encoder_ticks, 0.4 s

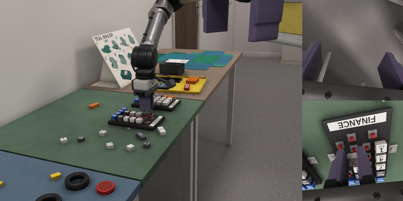R joints 70 81 -112 123 61 -58 97, 308 -410 822, 1 0 -100, 71 70 0, 17. L joints 102 51 -85 126 105 -97 76, 402 200 1155, 0 0 -100, 0 -100 0, 94. Torso joints 364. Camera 677 563 1207, -35 -88 -33, -92 38 -4
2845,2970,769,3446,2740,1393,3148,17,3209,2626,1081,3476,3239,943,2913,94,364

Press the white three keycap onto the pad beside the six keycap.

2820,2949,761,3423,2718,1419,3162,10,3209,2626,1081,3476,3239,943,2913,94,364
